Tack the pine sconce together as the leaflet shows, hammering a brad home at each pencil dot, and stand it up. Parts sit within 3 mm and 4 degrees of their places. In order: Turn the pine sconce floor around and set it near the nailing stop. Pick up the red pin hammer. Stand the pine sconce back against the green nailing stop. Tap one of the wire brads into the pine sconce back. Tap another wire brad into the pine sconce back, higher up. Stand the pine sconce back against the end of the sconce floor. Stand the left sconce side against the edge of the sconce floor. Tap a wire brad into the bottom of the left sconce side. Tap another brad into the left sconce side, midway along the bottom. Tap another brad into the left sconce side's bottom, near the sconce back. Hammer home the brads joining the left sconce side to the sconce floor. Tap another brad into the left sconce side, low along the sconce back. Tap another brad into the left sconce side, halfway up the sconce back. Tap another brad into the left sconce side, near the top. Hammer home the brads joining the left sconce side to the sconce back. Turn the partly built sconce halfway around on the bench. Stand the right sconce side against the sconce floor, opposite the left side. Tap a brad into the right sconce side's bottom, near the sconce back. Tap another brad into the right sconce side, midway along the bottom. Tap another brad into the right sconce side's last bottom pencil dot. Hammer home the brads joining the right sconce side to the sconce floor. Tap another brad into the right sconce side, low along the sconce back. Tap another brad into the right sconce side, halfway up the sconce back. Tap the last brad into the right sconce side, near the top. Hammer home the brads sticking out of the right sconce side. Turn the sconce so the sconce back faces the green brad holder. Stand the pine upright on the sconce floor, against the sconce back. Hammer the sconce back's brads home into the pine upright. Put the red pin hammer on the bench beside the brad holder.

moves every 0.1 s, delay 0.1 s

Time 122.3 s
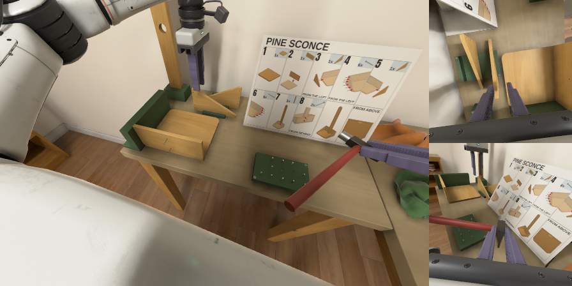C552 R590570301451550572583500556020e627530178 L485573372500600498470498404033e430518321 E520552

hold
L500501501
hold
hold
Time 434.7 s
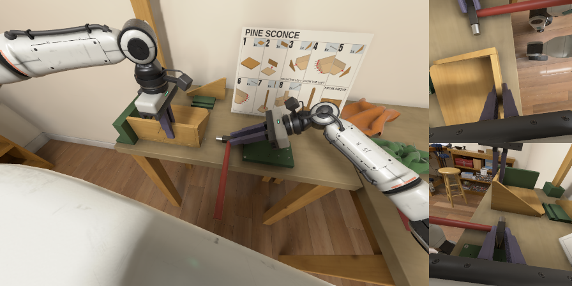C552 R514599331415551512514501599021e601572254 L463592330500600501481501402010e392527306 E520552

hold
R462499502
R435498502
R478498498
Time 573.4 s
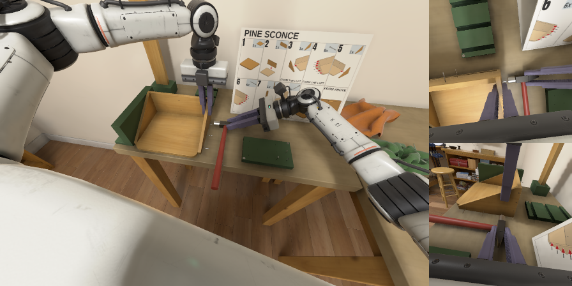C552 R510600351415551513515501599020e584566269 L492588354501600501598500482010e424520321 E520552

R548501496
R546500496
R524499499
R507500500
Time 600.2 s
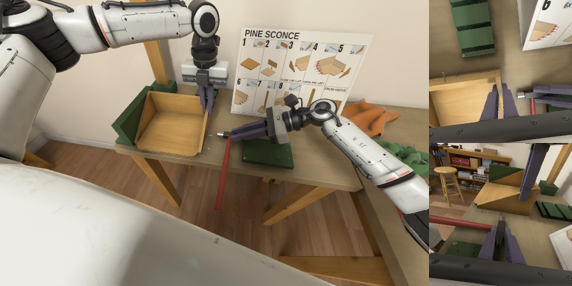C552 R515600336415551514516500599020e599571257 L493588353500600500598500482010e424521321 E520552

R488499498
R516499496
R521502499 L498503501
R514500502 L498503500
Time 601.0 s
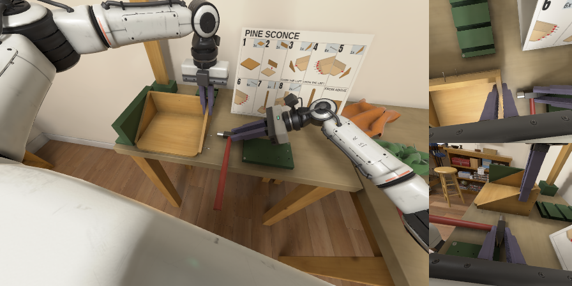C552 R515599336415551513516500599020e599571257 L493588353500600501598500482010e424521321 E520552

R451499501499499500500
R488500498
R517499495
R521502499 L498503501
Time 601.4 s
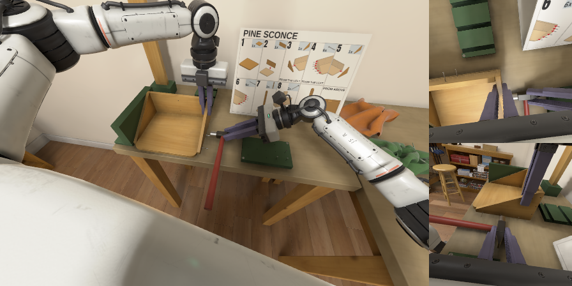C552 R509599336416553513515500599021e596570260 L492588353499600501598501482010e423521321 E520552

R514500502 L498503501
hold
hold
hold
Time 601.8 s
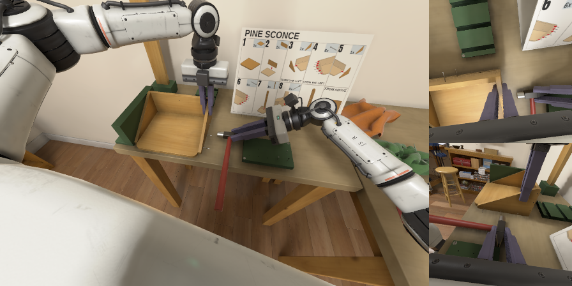C552 R515599336415551513515500599020e599571257 L493588353501600500598500482010e424521321 E520552

R471499501
R450499501
R487499499
R517499496
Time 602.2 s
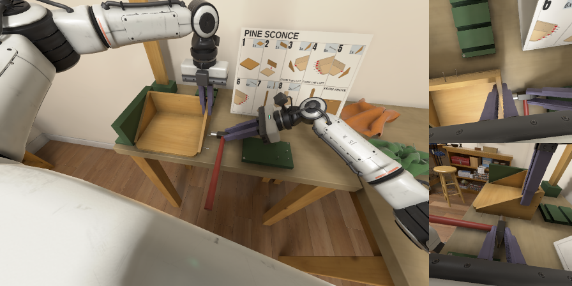C552 R508600337416553513516501599021e595570260 L492588354500600501598501482010e423521321 E520552

R522502499 L498503500
R515500502 L498503500
hold
hold
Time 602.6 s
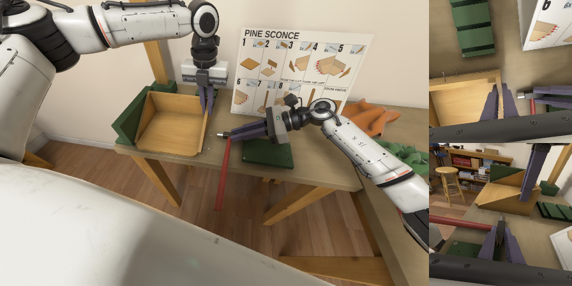C552 R515599336415551513515500599020e598571257 L493588353500600500598500482010e424521321 E520552

hold
R469499501
R447499502499499501500
R487499499
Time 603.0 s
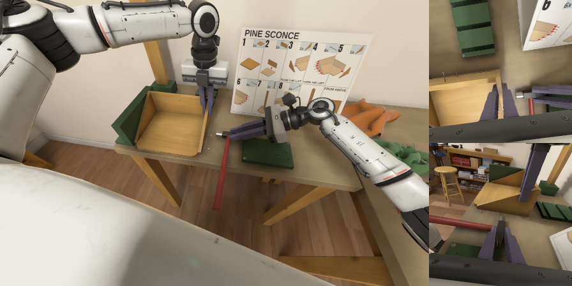C552 R510599336415551513515500599020e596571259 L492588353500600501598500482010e424521321 E520552

R518499496
R522502499 L498503501
R515500501 L498503500
R503499501
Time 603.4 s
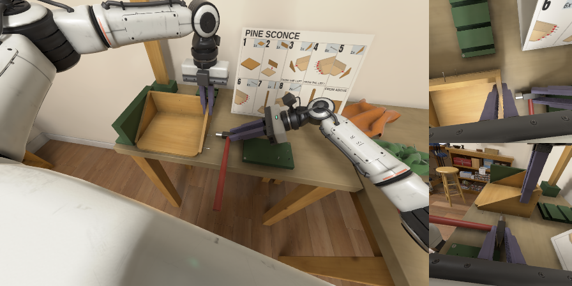C552 R514599336414550512514500599021e598571258 L493588353500600500598500482010e424521321 E520552

hold
R500500501
hold
R494499500
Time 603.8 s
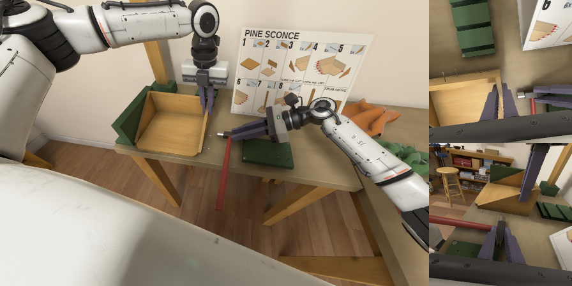C552 R515599336415551512514500599021e598571258 L493588353500600500598500482010e424521321 E520552

R467499501
R448499502
R488499499
R518499495
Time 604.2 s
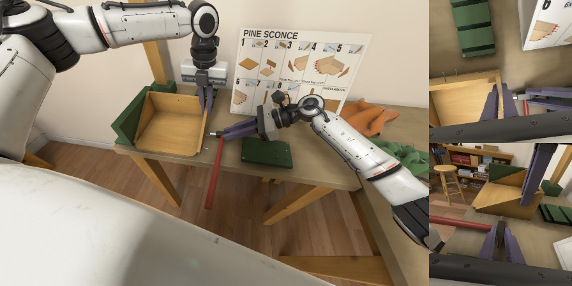C552 R507599337416553512514501599021e594570261 L491588354499600501598501482010e423521321 E520552

R523501498500499503500 L498503501
R515500502
R502499502 L497503501
hold
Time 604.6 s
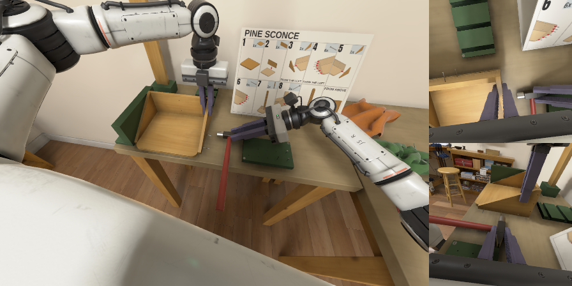C552 R515599336414550511513500599020e598571258 L493588353501600500598499482010e424521321 E520552

hold
hold
hold
R467500501
R444500502499499500500
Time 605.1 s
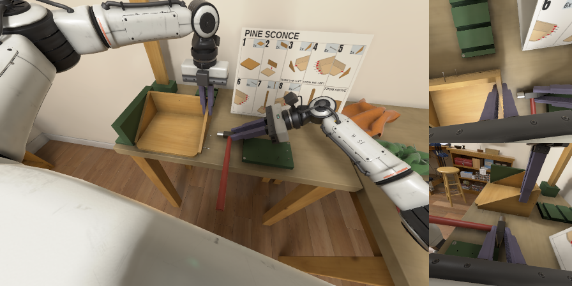C552 R515599336415551511513500599020e598570258 L493588353501600500598500482010e424521321 E520552

R485499498499498500500
R519499495
R524501498 L498503500
R515500502
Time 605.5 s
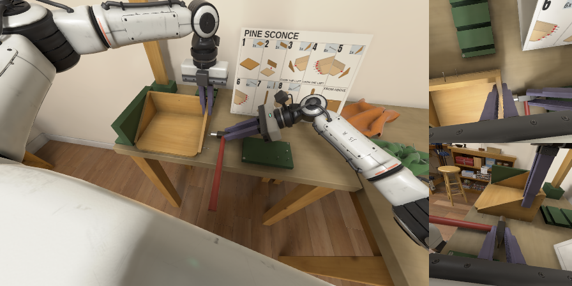C552 R511599336415552510512500599021e597570259 L493588353501600500598499482010e425521321 E520552

R502500502 L497503500
hold
hold
R466499501
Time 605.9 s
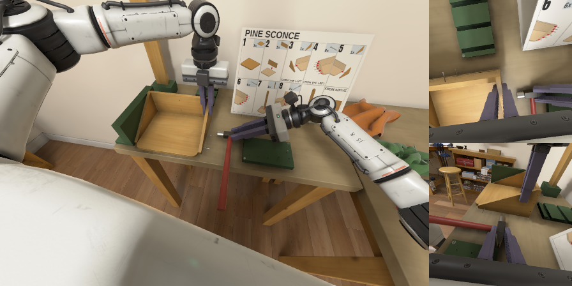C552 R515599336414551510512500599021e597570259 L493588353501600500598500482010e424521321 E520552

R443499501
R485499498
R519499494
R524501498 L498503501
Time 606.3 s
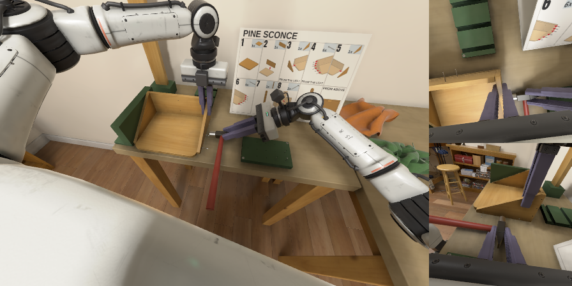C552 R508599337416553510512500599021e594569262 L492588354499600501598501482010e423521321 E520552

R516500502 L498503501
hold
hold
hold
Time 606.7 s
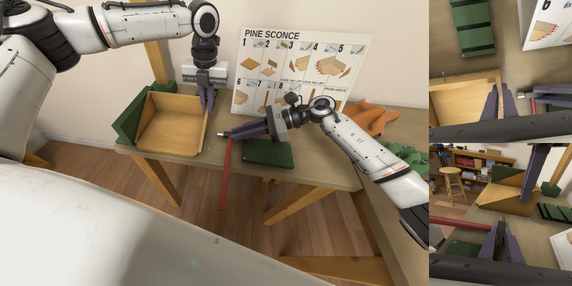C552 R515599336414551510512500599021e597570259 L493588353501600500598499482010e424521321 E520552

R466500502
R443499502
R485499498499499500500
R520499495
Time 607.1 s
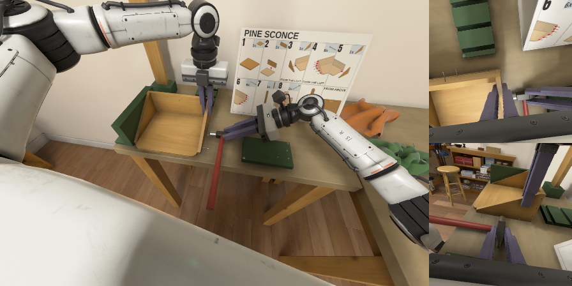C552 R507599337416553510512501599021e593569262 L492588354499600501598501482010e423521321 E520552

R525501498 L498503500
R516500502 L498503500
hold
hold
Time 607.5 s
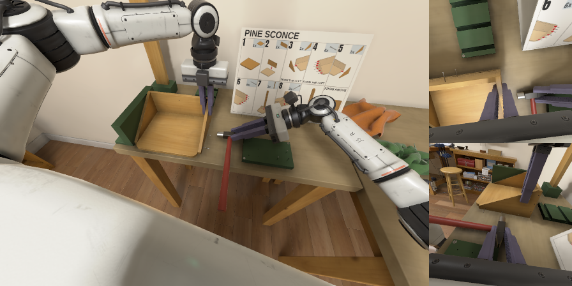C552 R515599336414551509511500599021e597570259 L493588353500600500598500482010e424521321 E520552

hold
R466500501
R442499502499501501500
R485499498499501500500
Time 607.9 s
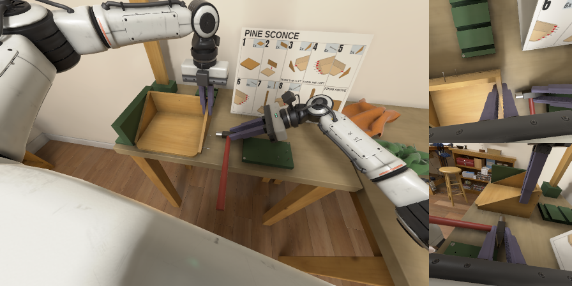C552 R509599337414551509511500599021e594570261 L492588353500600500598500482010e424521321 E520552

R520499496
R526501498 L498503500499500499500
R517500501 L498503500
hold
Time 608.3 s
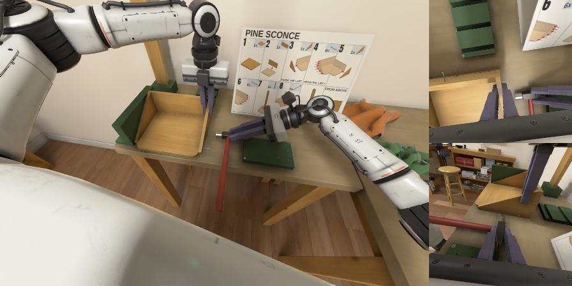C552 R514599336414551510512500599021e597570259 L493588353500600500598500482010e424521321 E520552

hold
hold
R467499502499502500500
R443499502499503500500
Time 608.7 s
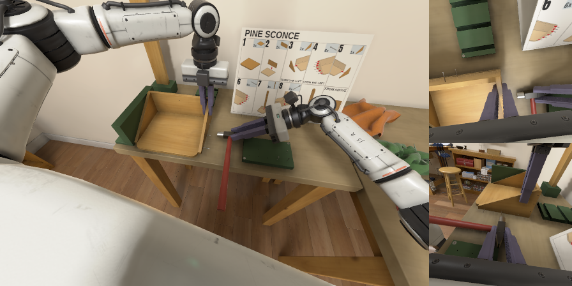C552 R515599336414551510512500599021e597570259 L493588353500600500598500482010e424521321 E520552

R485499498
R497502500499500501500 L499501500500500501500
hold
R498500500
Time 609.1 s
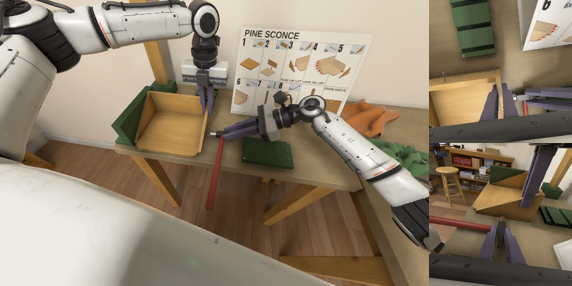C552 R508599337415551512514500599021e595570260 L493588353500600501598500482010e424521321 E520552

hold
hold
R511499499499500501500 L498502500
R522499498499501502500 L497502500499500500500
R519500498
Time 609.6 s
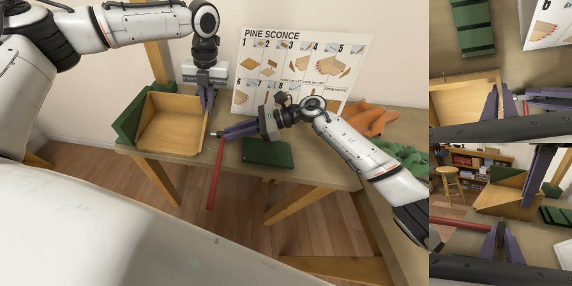C552 R510599337415551511514500599021e596570260 L493588353500600501598500482010e424521321 E520552

hold
L497503500
hold
hold
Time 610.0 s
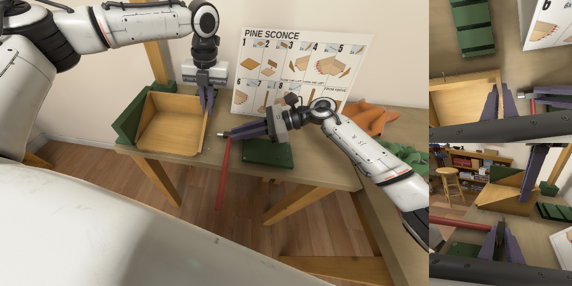C552 R515599336415551512514501599021e598571258 L493588353500600500598500482010e424521321 E520552

hold
R465499502500499500500
R442500503500498500500
R485500499499498500500
R521500496
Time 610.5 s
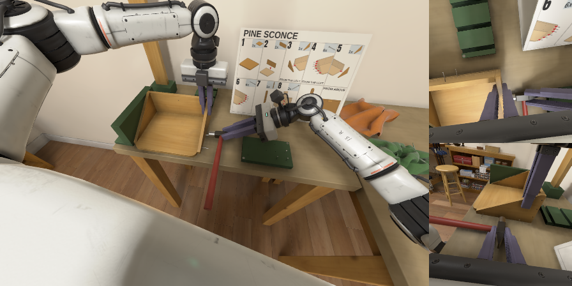C552 R506599337416553510512500599021e593570262 L491589354499600501598501482010e423521322 E520552

R526502498 L497503500
R517500501 L497503500
hold
hold
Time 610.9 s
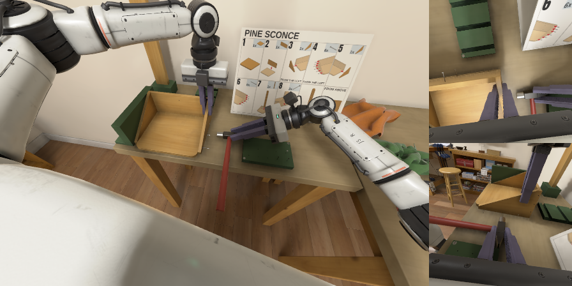C552 R515599336414550510512500599021e597570259 L493588353501600500598499482010e424521321 E520552

R500500501
hold
hold
R465499500499501501500
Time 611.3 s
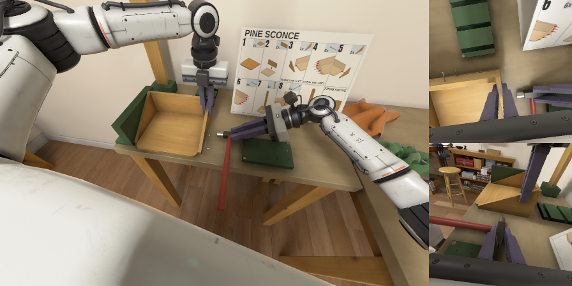C552 R515599336414551510512500599021e597570259 L493588353501600500598500482010e424521321 E520552

R442498501
R485498498499501500500
R522499496
R527502498 L497503500
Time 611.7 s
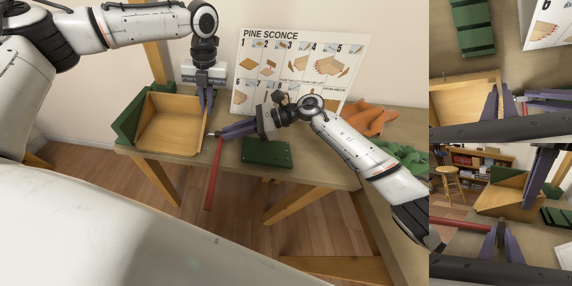C552 R508598336415552511513500599021e595570261 L492588353501600500598499482010e424521321 E520552

R517500502 L497503500
hold
R500499501
hold
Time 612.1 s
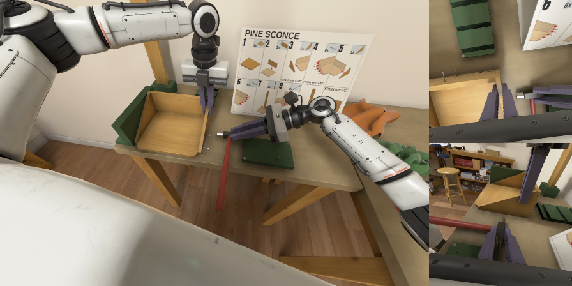C552 R514598336414550511513500599021e598570258 L493588353501600500598499482010e424521321 E520552

hold
R465500501
R441500502
R484499498
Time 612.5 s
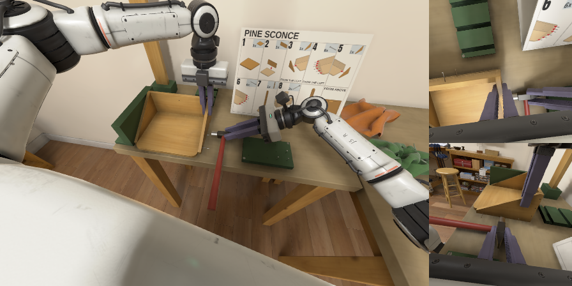C552 R507599337415552511514501599021e595571260 L492588354500600500598500482010e423521321 E520552

R522499496
R528501499 L497503500
R517500502 L497503500
hold
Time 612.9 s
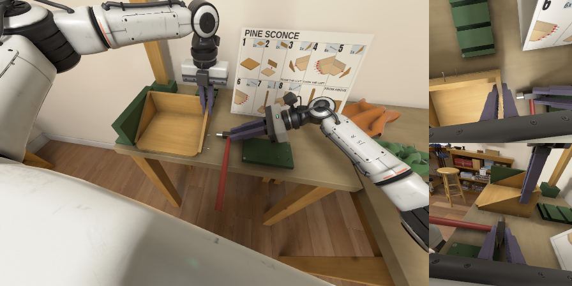C552 R514599336414550511513500599021e597571258 L492588353500600500598500482010e424521321 E520552

hold
hold
R466500501
R443501502
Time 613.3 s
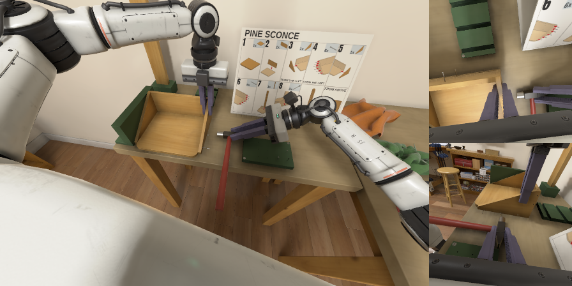C552 R513599337415551512514500599021e598570258 L493588353501600500598500482010e424521321 E520552

R485500498
R523500496
R528502499 L497502500
R516500502499501501500 L497503500
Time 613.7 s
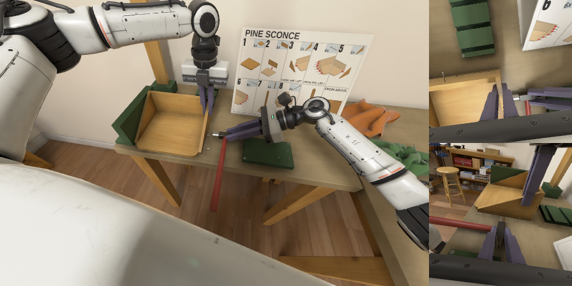C552 R513599336415551512514500599021e597571259 L493588353501600500598499482010e424521321 E520552

hold
R500499501
hold
hold
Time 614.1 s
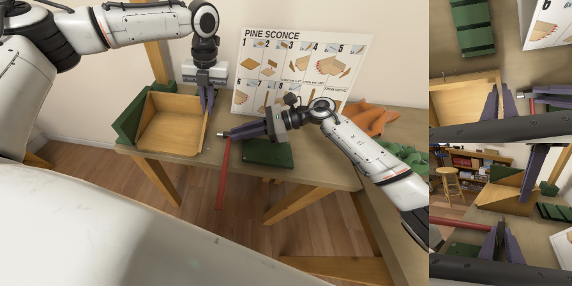C552 R514599336415551512514500599021e598571258 L493588353501600500598500482010e424521321 E520552

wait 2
R465499501
R442499502
R485500498499499500500
R523500496
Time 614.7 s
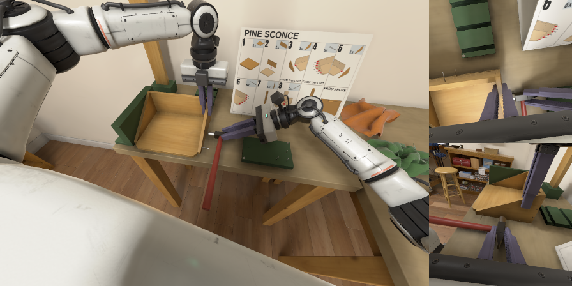C552 R506599337416552512514501599021e594570261 L492589354500600500598500482010e423522321 E520552

R529502499 L497502500
R517500502 L497502500
hold
hold
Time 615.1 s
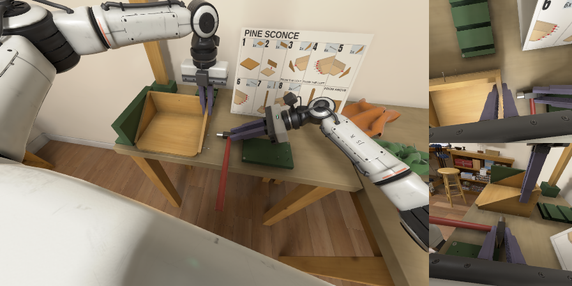C552 R514599336414550511513501599021e597571258 L493588353501600500598499482010e424521321 E520552

hold
R466499501499501500500
R442498501
R485499497500501500500
